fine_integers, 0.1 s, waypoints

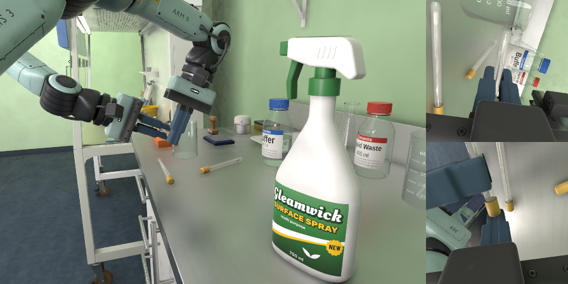R 435 -200 91, -31 27 -91, 63 -66 -40, 0. L 474 -150 93, 69 -59 -41, 29 -28 91, 10. Camera -85 -548 240, 87 43 -25, 44 -90 -1
43520,-19956,9083,-25559,-10321,2660,0,47385,-15022,9344,18605,8276,5691,954

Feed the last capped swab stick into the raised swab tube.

43226,-20382,9058,-25528,-10314,2589,1000,47325,-15276,9332,18619,8229,5626,46
